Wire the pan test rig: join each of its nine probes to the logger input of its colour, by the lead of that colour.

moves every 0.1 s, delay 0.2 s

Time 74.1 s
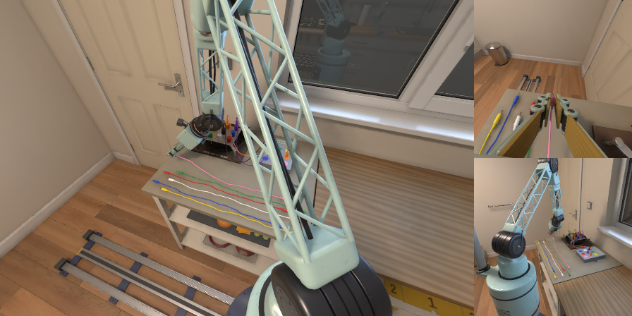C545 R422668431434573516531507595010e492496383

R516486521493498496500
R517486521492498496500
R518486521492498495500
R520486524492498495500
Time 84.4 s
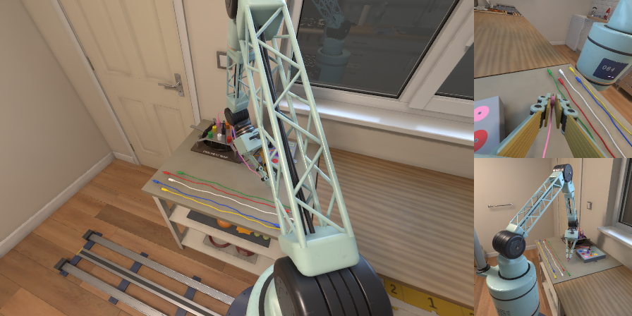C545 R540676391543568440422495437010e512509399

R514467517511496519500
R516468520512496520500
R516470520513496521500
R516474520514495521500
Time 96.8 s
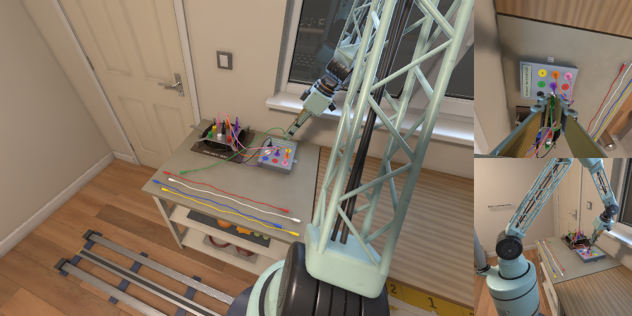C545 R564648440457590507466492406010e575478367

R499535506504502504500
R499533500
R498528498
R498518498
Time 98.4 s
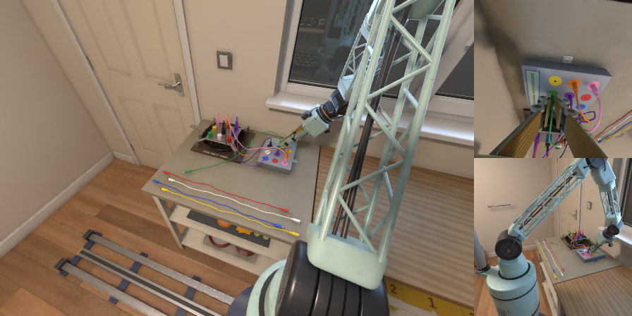C545 R564671448446582519464498407010e588497383

R500510500
R499511500
R499510500
hold
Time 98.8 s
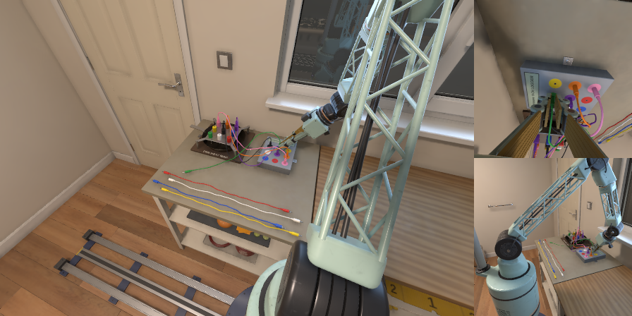C545 R564673448445581519464498407010e589499384

hold
R499504500
R498500500
R498499500
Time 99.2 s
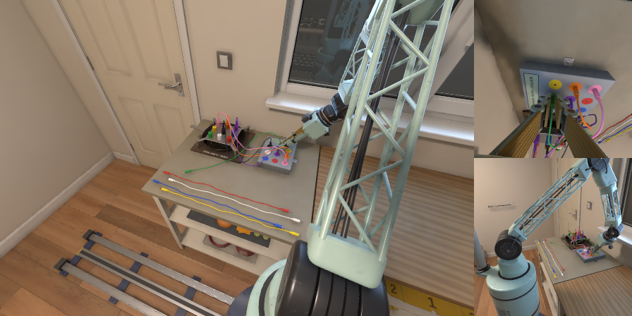C545 R564674448444581519464498407010e590500384

R499499500
hold
hold
R499499500500500501510
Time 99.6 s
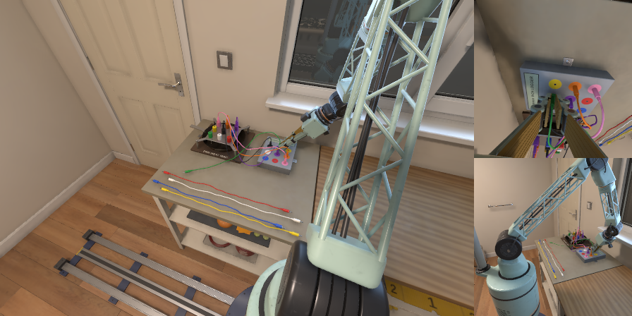C545 R564673448446582519464498407010e588498384

hold
hold
hold
R502493500
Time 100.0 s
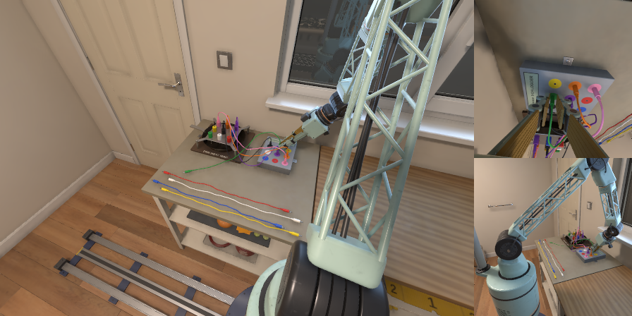C545 R564673448445582519464497407021e589498384

R505480499
R505464496499501500500
R503450494496503501500
R491449492491509502500
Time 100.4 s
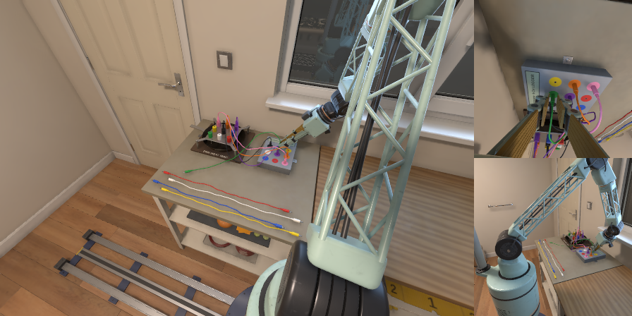C545 R565669448445582519464497407021e588496381

R474461491484516504500
R458474490480521506500
R453483490478523506500
R451485489477523506500
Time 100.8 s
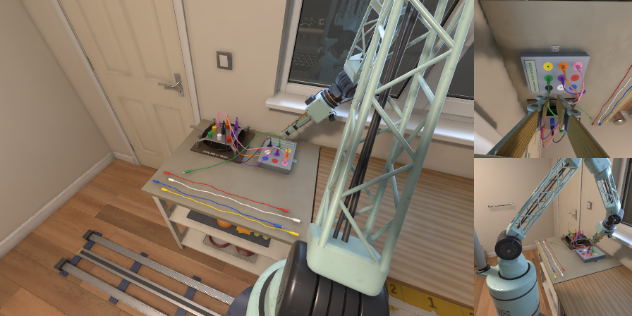C545 R561649445446582517451485414021e581482370

R451488490477524506500
R450491489477524505500
R449495488476524505500
R449501489475525504500
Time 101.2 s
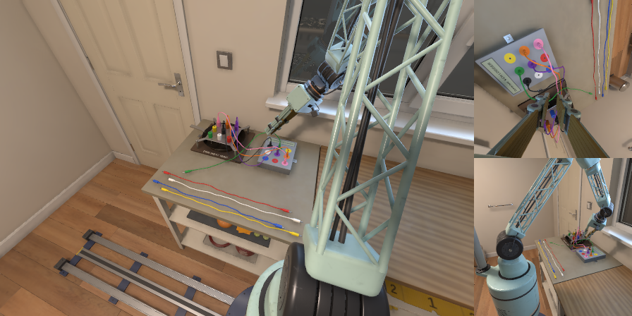C545 R540643440444583509427457446021e568476367

R448506489475526503500
R446511488475527503500
R446516488474527503500
R446520487474526502500
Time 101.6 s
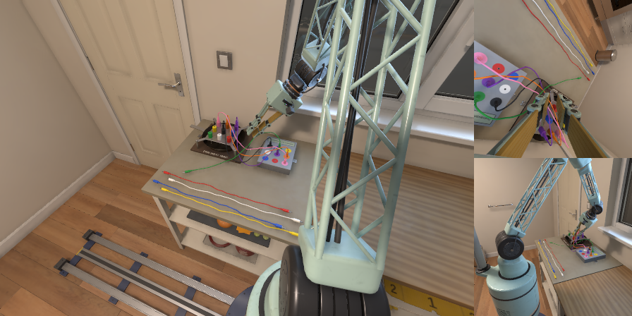C545 R518642436443582501418443495021e555475369

R445524488474526501500
R446526488474527500500
R446530488474527499500
R446532488474526499500
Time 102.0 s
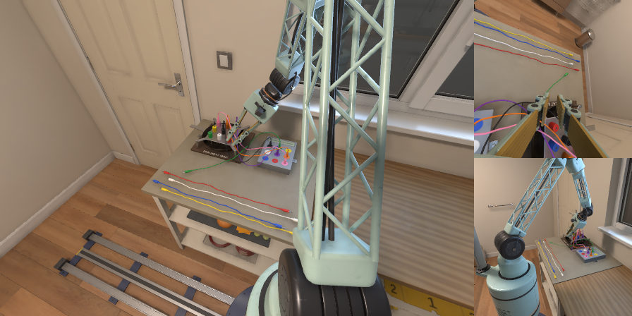C545 R494651430441581493427452549021e542481377

R448534489475525498500
R453532489477523498500
R463526491483518498500
R475518495489513499500
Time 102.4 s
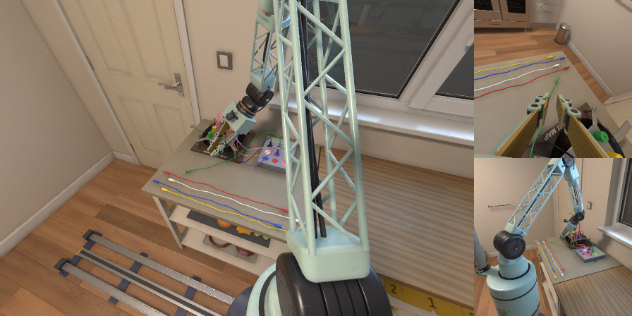C545 R471664425440579484453481586021e527491387

R488508498495507500500
hold
R500500500500500501500
hold
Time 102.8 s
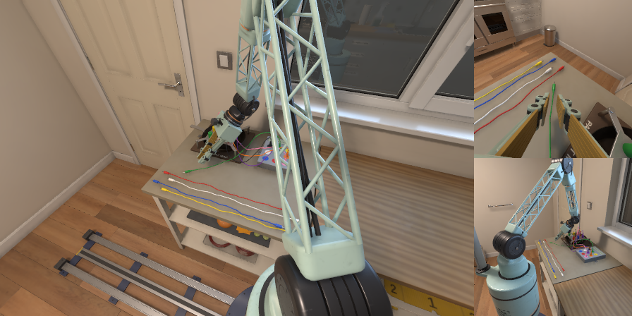C545 R460672423439577481471500596021e519498392

R500501500
hold
hold
R494504498499500503500
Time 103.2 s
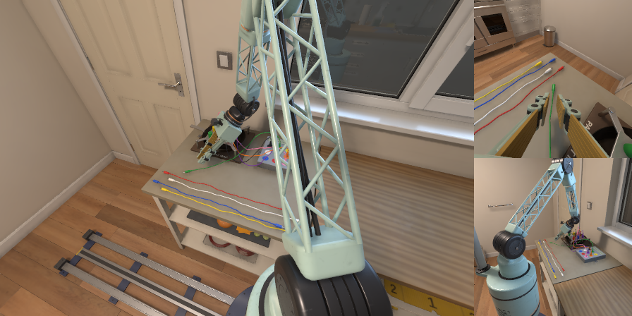C545 R460672423438577481471500596021e519499393

R484510495497499508500
R475516494496499513500
R471519492496499516500
R474519492496500514500
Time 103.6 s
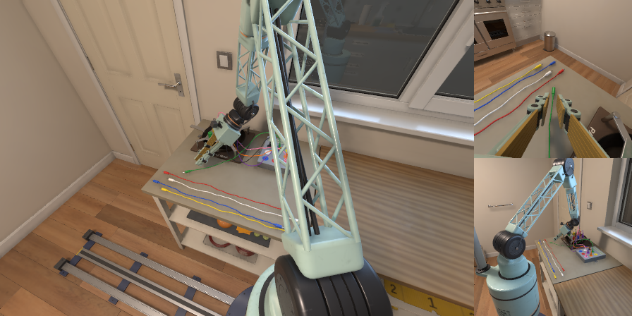C545 R455675421433572479470501595021e518502396

R482516495497500510500
R489512497
R493512498500501503500
R495509497
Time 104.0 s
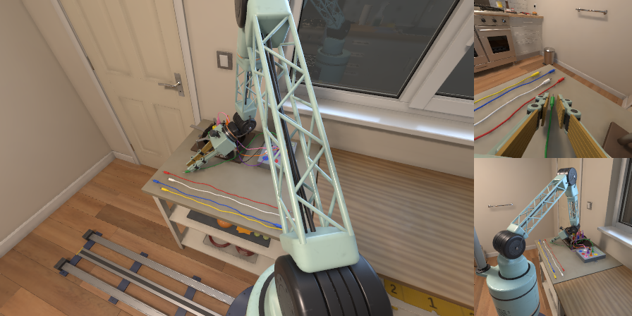C545 R445682419423559474469500595021e516518407

R498504499
R500500500500500500500
R500500500500500500479
R500500500
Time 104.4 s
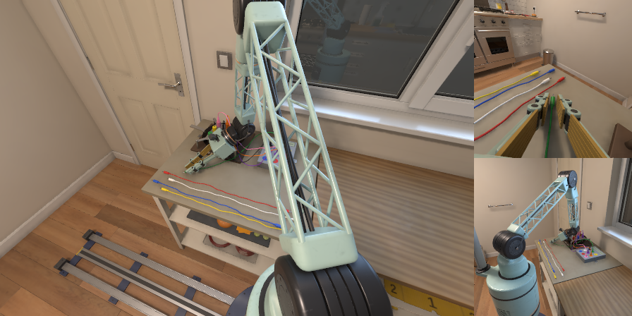C545 R444685418422557475469500595021e515523409

hold
hold
hold
hold
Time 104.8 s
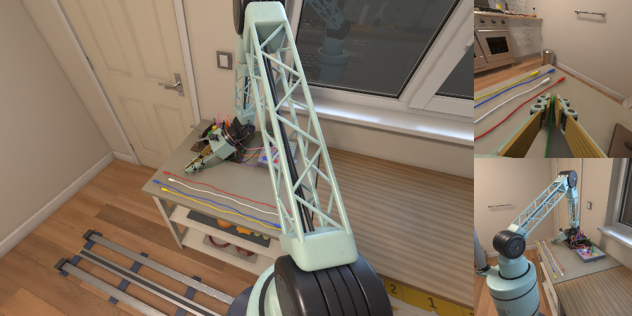C545 R444685418422557475469500595010e515523409

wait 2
R500487501499501495500
R500473502498501490500
R502459507497501485500
R504454514497502482500
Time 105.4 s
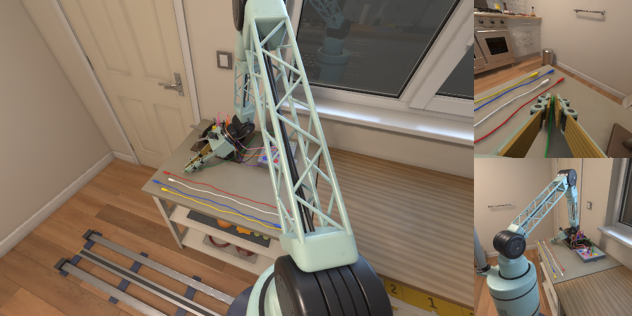C545 R444682418424560475471502596010e515520407

R508451522496502481500
R512451529497503482500
R515452534497503482500
R515453534498504482500
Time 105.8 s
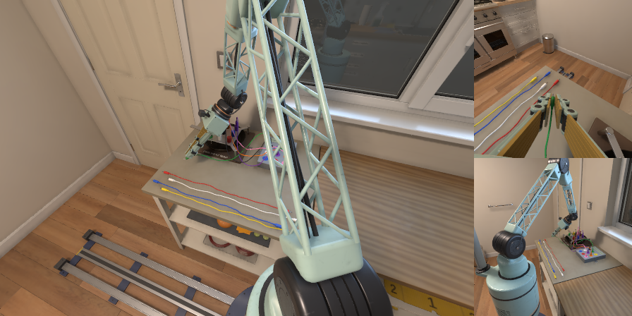C545 R447662425440576474476514596010e511498391

R514457535498505480500
R513463534498505478500
R511470533499506475500
R509477532500507472500
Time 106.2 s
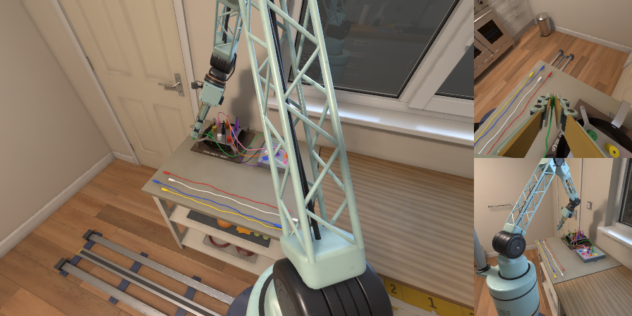C545 R453642440461588474488523597010e509487380

R507484531501507470500
R506492531502508467500
R505498530503509465500
R504504528505509465500
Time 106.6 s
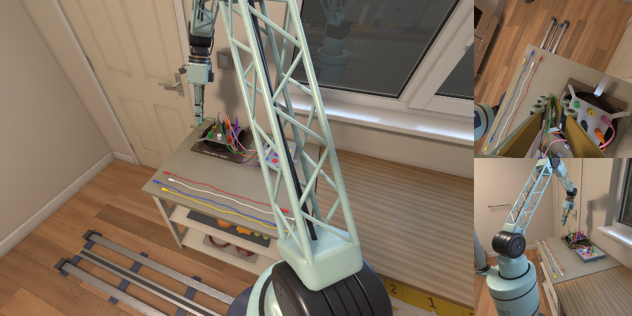C545 R457633453495597475508526596010e499489379

R504510526506508465500
R503517523507506469500
R502525519506505474500
R502531511505503483500
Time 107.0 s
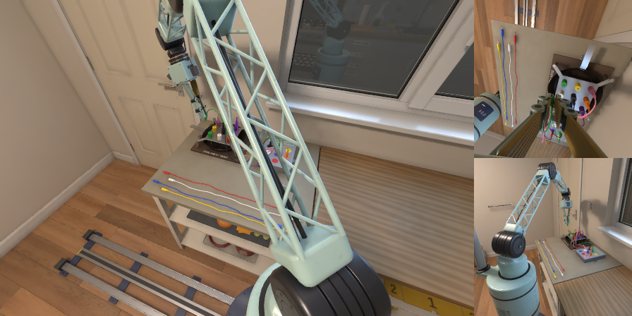C545 R459635465536590477531511594010e480507387

R501534505503500491500
R501531501
R500527501
R500516500
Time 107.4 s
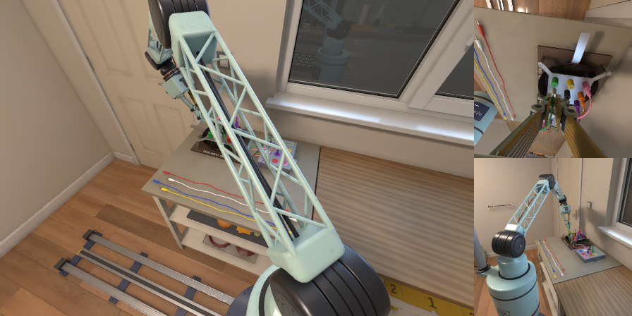C545 R460648469554582479536500593010e468526394

hold
hold
hold
hold
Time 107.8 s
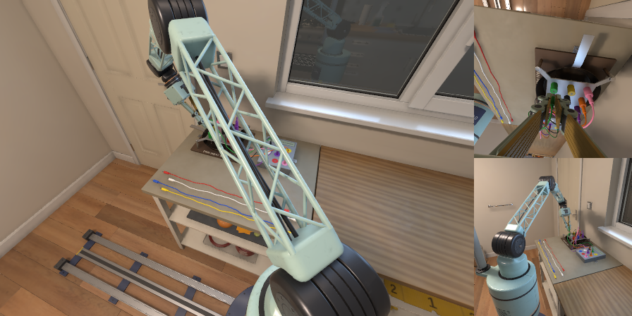C545 R460654469554582480535499594010e466529395

hold
R500503501
R500506501
R500507501
R500505500
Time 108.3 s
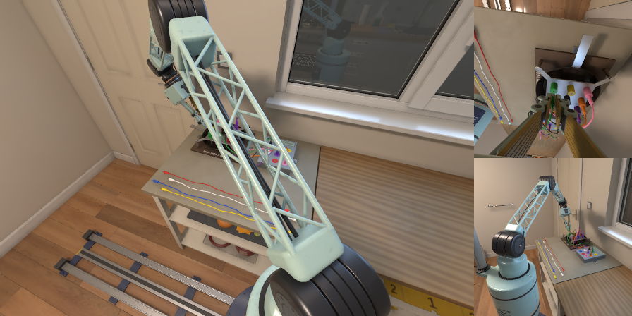C545 R460654469554582480535499594010e467529395

R500504500
R500505500
R500507500
R501508500
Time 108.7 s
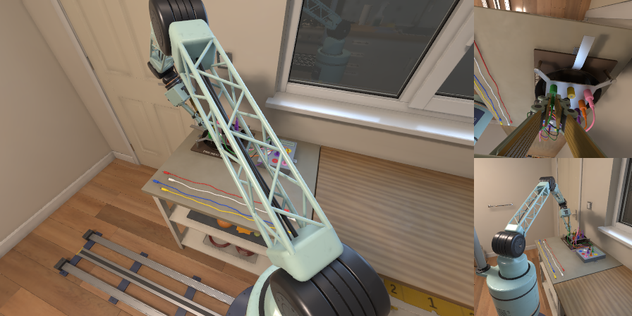C545 R460656469554582480535499594010e466531396

R501510500
R500511500
R500512500
R501511500
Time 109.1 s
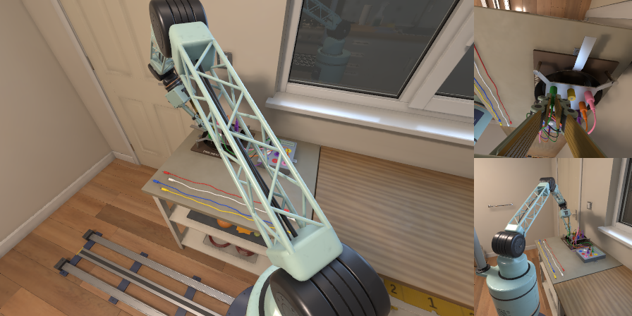C545 R460658469554582480535499594010e466532397

hold
hold
R501504500
R501500500
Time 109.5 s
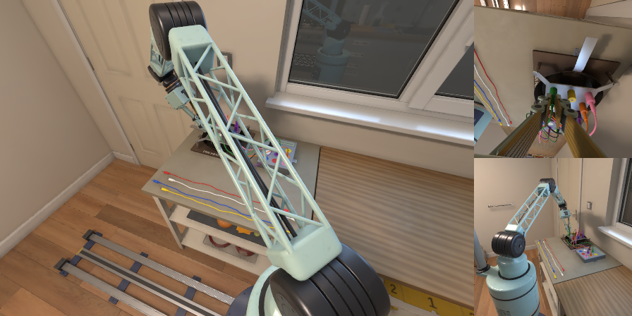C545 R460660469555581480535499594010e465534397

R501499500
hold
hold
R501499500500500499510
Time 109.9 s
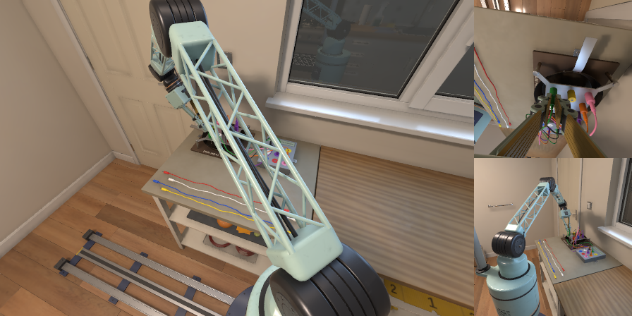C545 R460659469553582481535499594010e466532396

hold
hold
hold
R498494501
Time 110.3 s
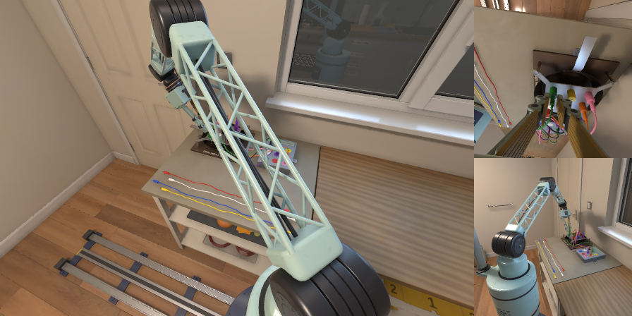C545 R460659469554582481535499594020e466532396

R496482502
R492467501500500501500
R488454499500501504500
R487457492501501509500
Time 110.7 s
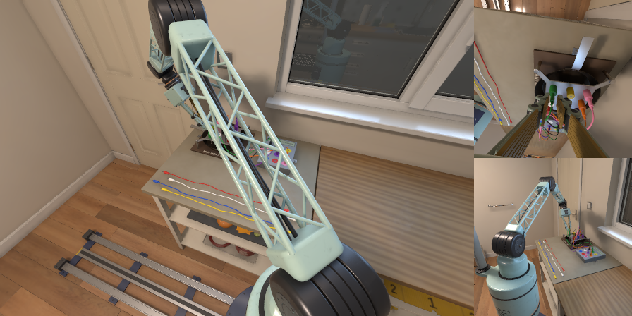C545 R459654469554582481535499594020e466531396

R489473482502501515500
R490485476502502520500
R490490473502502523500
R489497469502502526500
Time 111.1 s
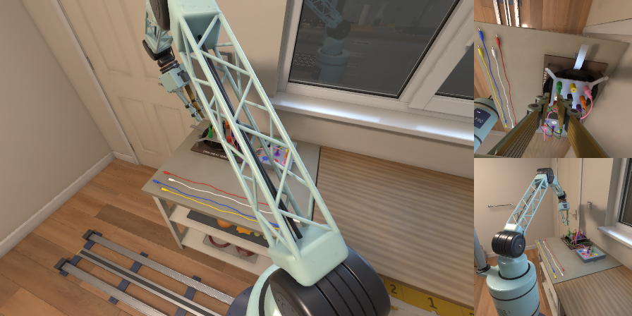C545 R454639464540590483536502593020e471515388

R488502465503503529500
R489508463504503529500
R488512462505502528500
R488516464506502524500
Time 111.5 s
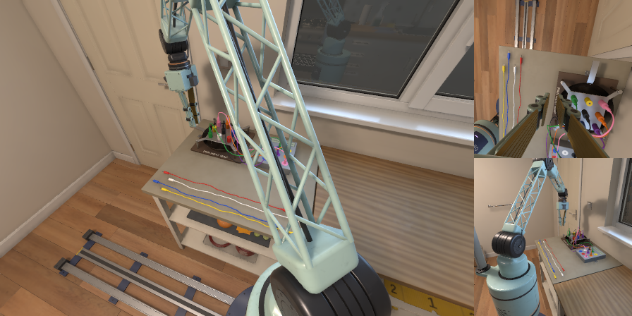C545 R449639451505599487536510593020e485492375

R490517468505502520500
R491518471505502517500
R493518476505502513500
R494516478504501510500
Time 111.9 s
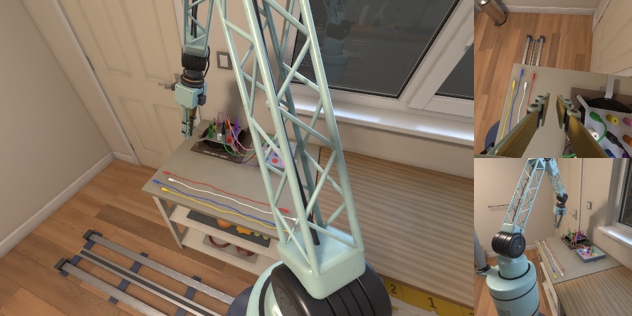C545 R443646436474596497534512593020e497478365

R494515481503501509500
R494515483503501508500
R495514483504500507500
R495514485503500506500
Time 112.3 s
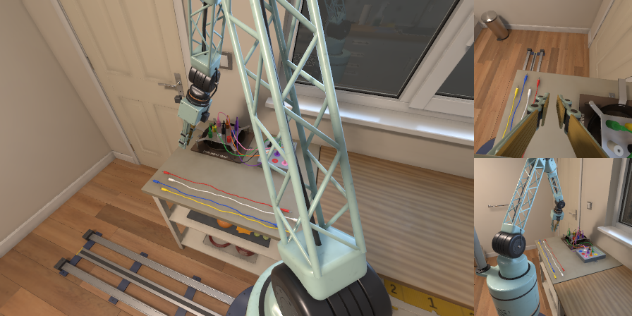C545 R440652427460592504534510593020e499476363

R495514486503501505500
R495513486503501505500
R495513485504500505500
R494514486504500506500
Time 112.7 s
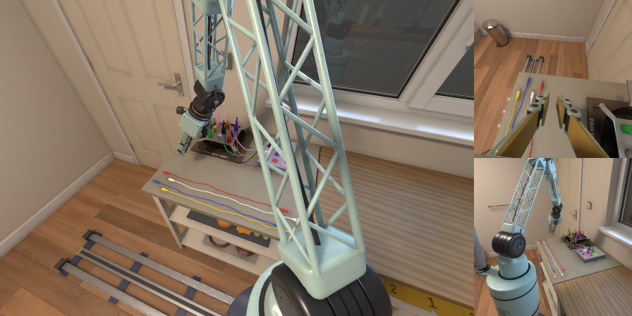C545 R438658421453588510534508594020e498477365

R493515485504501506500
R493517484504501506500
R493518482505501506500
R494518484505501506500
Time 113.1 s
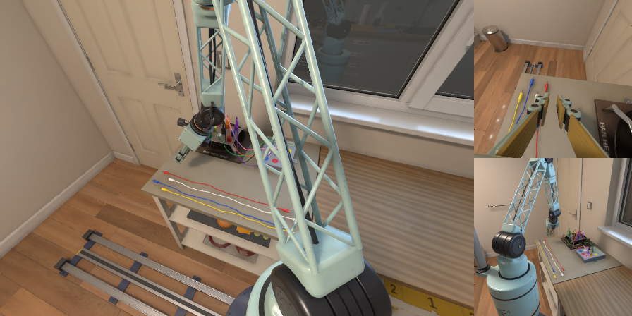C545 R435664414446583516535505594020e496481368

R495516486505501505500
R496510491503500503500
hold
hold
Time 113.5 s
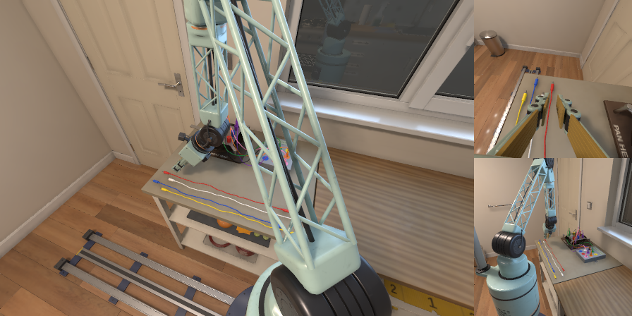C545 R433672407441577523536500593020e490488374

hold
R498501500500500501500
R491506503502500505500
R482512507503500509500
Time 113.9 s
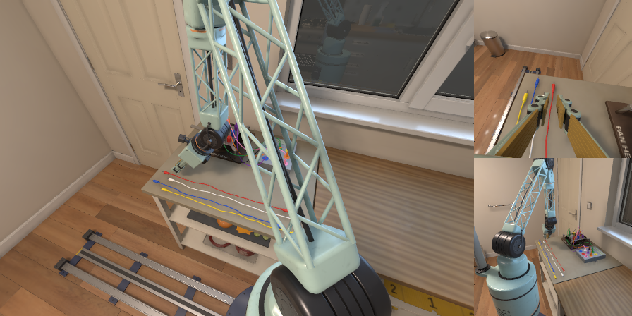C545 R433672407440577523536500593020e489490375

R475518510505499513500
R472519510506499515500
R477518509505500513500
R484514506503500509500
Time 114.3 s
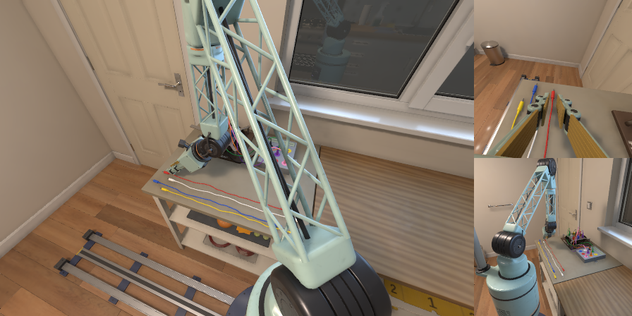C545 R424677410430567526535500594020e485500384

R491512503502500505500
R493512503
R496508501
R498503501500500501500
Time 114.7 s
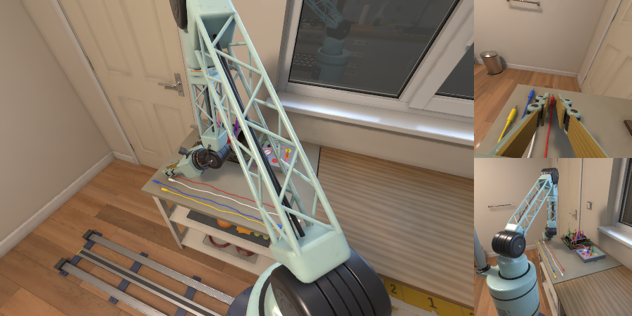C545 R418684412424558529535500594020e480516393

hold
R500500500500500500480
hold
hold
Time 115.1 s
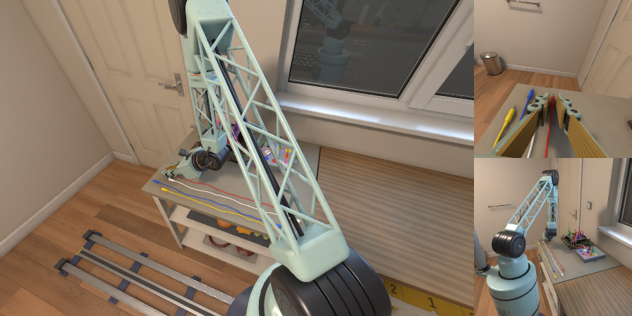C545 R417685413423557529535500594020e479519395

hold
hold
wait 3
R500489501499500496500
R501476502497500493500
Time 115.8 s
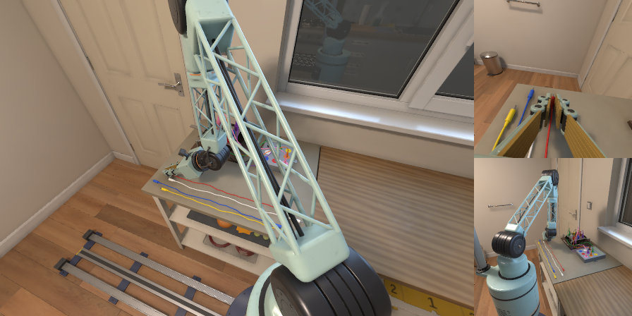C545 R417685413423558529535500594010e479519395

R505467504494499490500
R510465509492498489500
R515466511491497489500
R519470513492498491500
